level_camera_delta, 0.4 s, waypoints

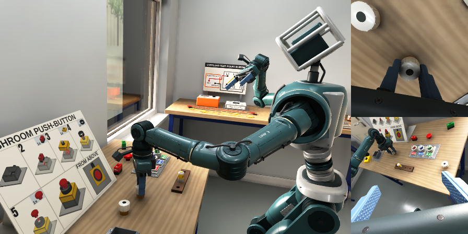R 292 150 1239, -68 56 -47, -35 32 88, 110. L -91 471 802, 0 100 -1, -27 1 96, 33. Base. Camera 506, 1 25 97, 100 -6 0

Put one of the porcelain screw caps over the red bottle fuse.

R500500500 L500431518501462500491 B500500500
